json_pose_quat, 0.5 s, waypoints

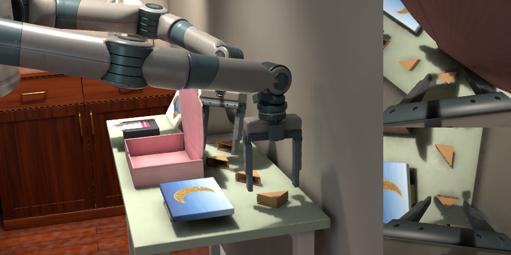R 800 -145 54, -1 0 -100, 99 17 -1, 102. L 668 123 59, -15 -24 -96, -84 54 0, 102. Base. Camera 695 -1417 580, -6 96 -28, 100 5 -5
{"right": {"position": [0.800, -0.145, 0.054], "rotation": [0.002, -0.646, -0.764, 0.003], "gripper": 0.102}, "left": {"position": [0.668, 0.123, 0.059], "rotation": [0.122, 0.475, -0.869, 0.069], "gripper": 0.102}, "base": [0.000, 0.000, 0.000]}

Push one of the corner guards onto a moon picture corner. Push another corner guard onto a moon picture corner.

{"right": {"position": [0.802, -0.143, 0.017], "rotation": [-0.001, -0.645, -0.764, 0.001]}, "left": {"position": [0.668, 0.123, 0.023], "rotation": [0.123, 0.479, -0.866, 0.069]}}
